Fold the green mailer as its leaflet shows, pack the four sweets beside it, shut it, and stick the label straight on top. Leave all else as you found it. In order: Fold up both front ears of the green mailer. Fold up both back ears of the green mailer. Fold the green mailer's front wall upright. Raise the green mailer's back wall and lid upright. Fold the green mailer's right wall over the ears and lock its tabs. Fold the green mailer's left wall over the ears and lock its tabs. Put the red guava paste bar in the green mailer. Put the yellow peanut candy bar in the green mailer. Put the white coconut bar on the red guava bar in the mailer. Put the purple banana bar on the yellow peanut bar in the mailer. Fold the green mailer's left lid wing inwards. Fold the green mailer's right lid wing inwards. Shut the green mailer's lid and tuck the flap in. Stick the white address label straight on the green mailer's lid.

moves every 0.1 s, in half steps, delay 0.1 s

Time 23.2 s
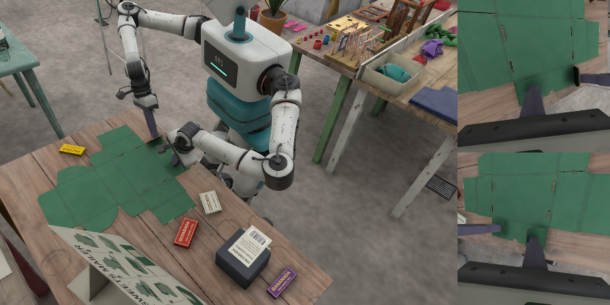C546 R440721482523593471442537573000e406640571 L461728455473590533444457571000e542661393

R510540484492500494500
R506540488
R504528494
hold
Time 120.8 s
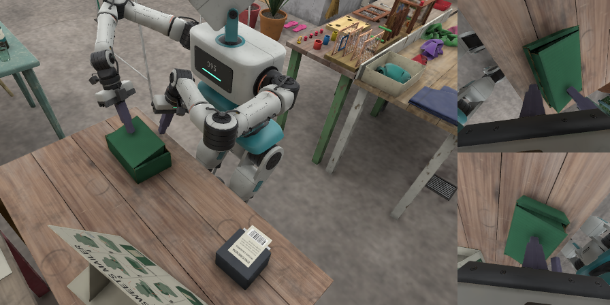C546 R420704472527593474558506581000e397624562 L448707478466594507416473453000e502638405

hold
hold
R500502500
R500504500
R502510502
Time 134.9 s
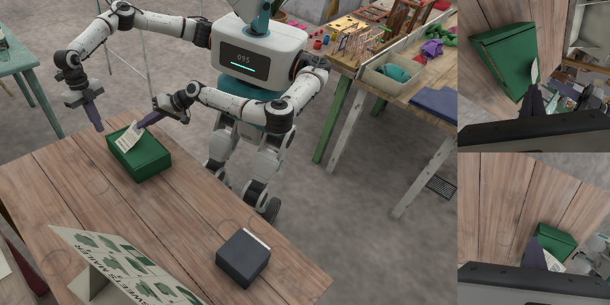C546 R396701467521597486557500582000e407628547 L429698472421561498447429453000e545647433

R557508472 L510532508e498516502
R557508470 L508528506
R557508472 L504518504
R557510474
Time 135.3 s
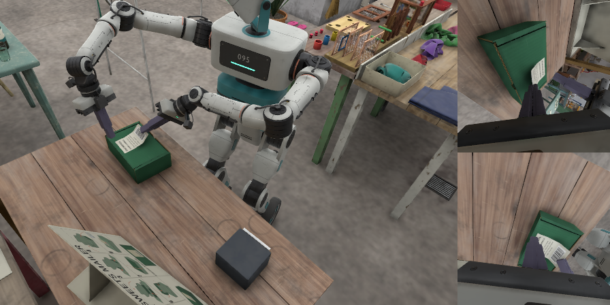C546 R408703461521597487557499582000e409626543 L430704473421561498447429453000e545651433

R548524485 L500500500
R534540497
R518542500
R506534500
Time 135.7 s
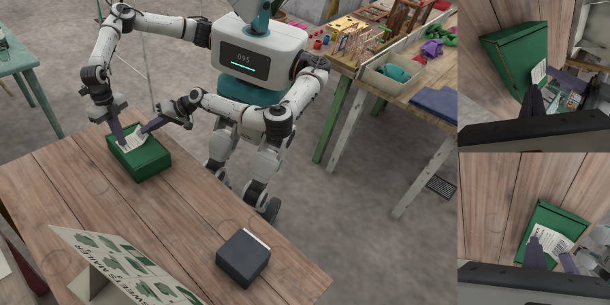C546 R416710459521597487557499582000e409628541 L430704473421561498447429453000e545651433

R500520500
hold
hold
L500502500500500500514
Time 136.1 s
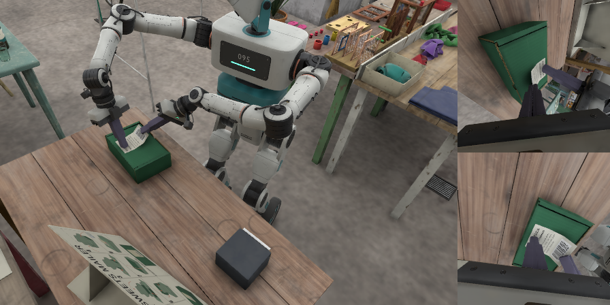C546 R416710459521597486557499582000e408629541 L430704473421561497447429454000e545651433

hold
L500500500
hold
hold
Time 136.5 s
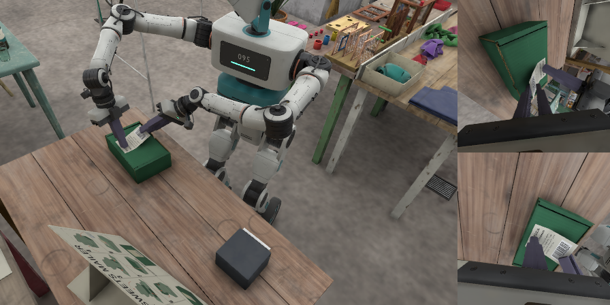C546 R416710459521597486557499582000e408629541 L430704474421561497447429454014e545651433

hold
L506494506
L522482519
L538472517500500500536
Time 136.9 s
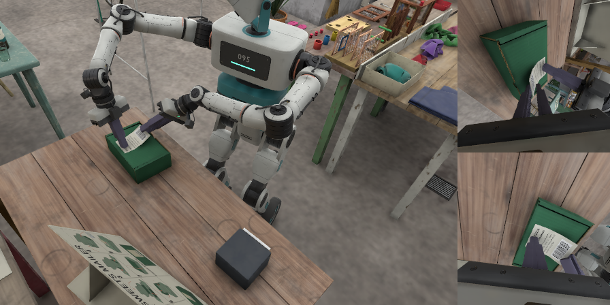C546 R416710459521597486557499582000e408629541 L433702476421561497447429454014e545650432

L548468497
R502506502 L555470473
R506488506e498502502 L557474452e571468470
R521480521e499482522 L560474440
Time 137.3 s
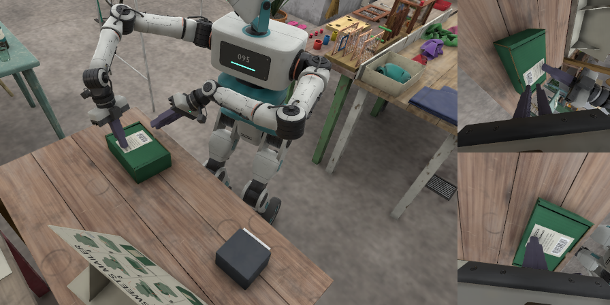C546 R417710459521597487557499582000e408629541 L444695471421561497447429454031e557645427

R541482537e497476540 L562472438
R543504537e495490536 L549478453
R521530521e496506516 L523492477
R504534506
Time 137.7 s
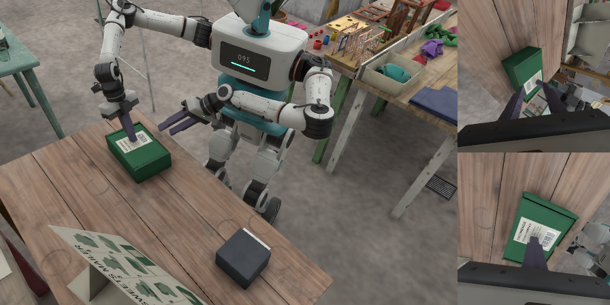C546 R424710466521597486557500582000e408626548 L454691461420561497447429454050e571640423

R500518502
R502506504
R504486506
R518476516
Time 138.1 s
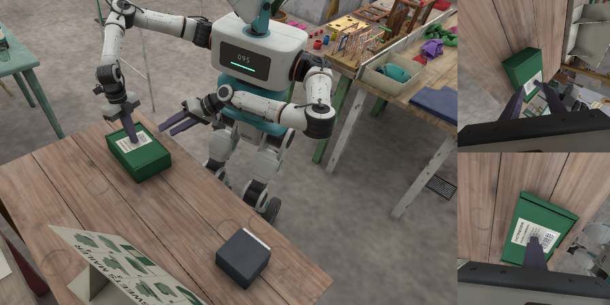C546 R424710466521597487557499582000e408626548 L454691461421561497447429454050e571640423

R541482533e493502538
R541506537e491516534
R521532521e494516516
R506536506
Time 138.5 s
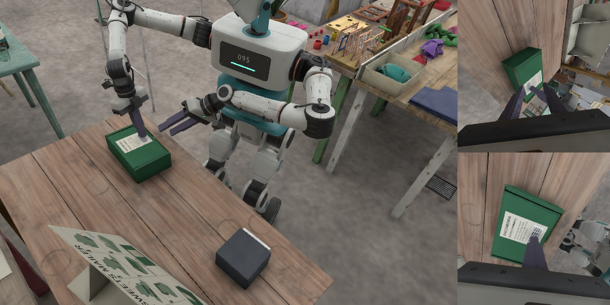C546 R431711472521597486557500582000e406628554 L454691461421561497447429454050e571640423

R502520502
hold
hold
hold
hold
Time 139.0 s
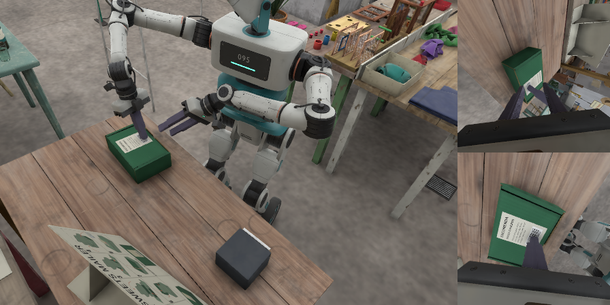C546 R431711472520597486557500582000e406628554 L454691461421561497447429454050e571640423

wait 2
L498500498
hold
L498502498
hold
R502510502
R498482504
R492448508500500498540
R471434519498500498540
R455444535500500500540
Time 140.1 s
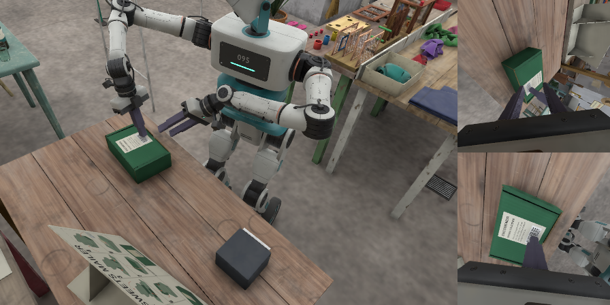C546 R430704474521597486557500582000e406627558 L454691461421561497447429454050e571640423

R443456542502500500540
R441460544502500500540
R441462544500500500529e503500544 L500500500
R445466543
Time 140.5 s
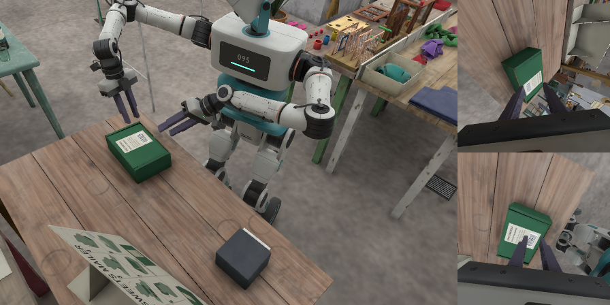C546 R418694483521597486557499582049e406628569 L454691461421561497447429454050e571640423

R465480527
R488494510
hold
hold
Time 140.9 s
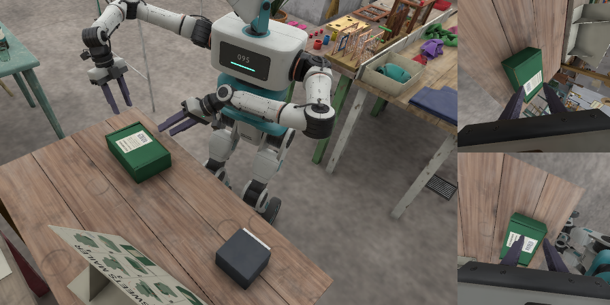C546 R411691488521597486557499582050e407628572 L454691461421561497447429454050e571640423

hold
hold
hold
hold
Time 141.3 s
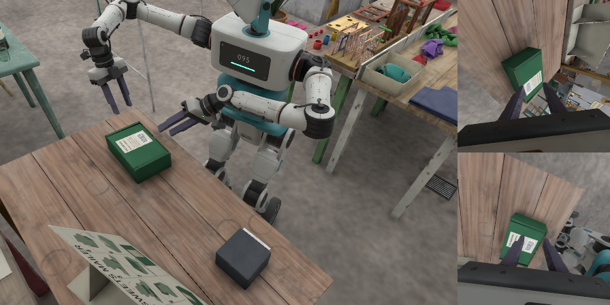C546 R411691488521597486557499582050e407628572 L454691461421561497447429454050e571640423

hold
hold
hold
hold
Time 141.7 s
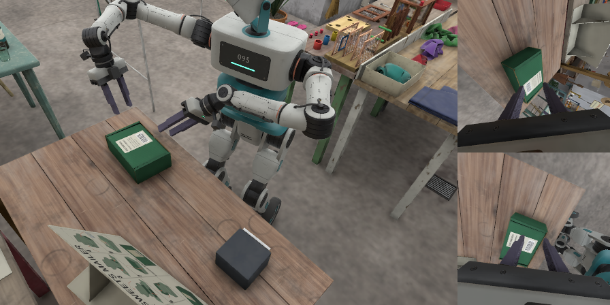C546 R411691488521597486557499582050e407628572 L454691461421561497447429454050e571640423

done
